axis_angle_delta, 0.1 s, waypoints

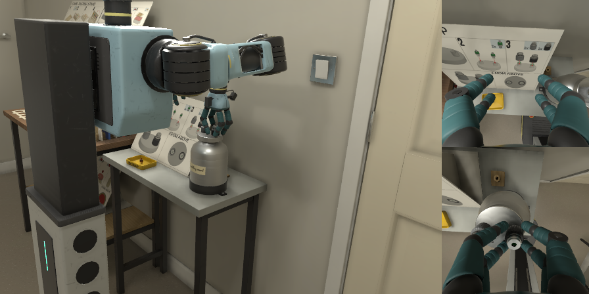R 445 74 223, -1 1 -100, 6 -100 -1, 19, tips 18 -18 132, 19 17 131, -19 17 131, -19 -17 131. L 444 324 296, 52 2 -85, 4 -100 0, 70, tips 19 43 131, 19 -43 131, -19 -43 131, -19 43 131. Base. Camera -413 -844 588, 66 68 -32, 73 -68 4

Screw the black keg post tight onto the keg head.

right position: 0.0 0.0 0.1; rotation: -0.01 0.01 1.00 7.2; gripper: 1.6; thumb: 0.0 0.2 0.0; index: 0.0 -0.2 0.0; middle: 0.0 0.0 0.0; ring: 0.0 0.1 0.0
left position: 0.0 0.0 0.0; thumb: 0.0 0.0 0.0; index: 0.0 0.0 0.0; middle: 0.0 0.0 0.0; ring: 0.0 0.0 0.0
base: 0.0 0.1 0.0
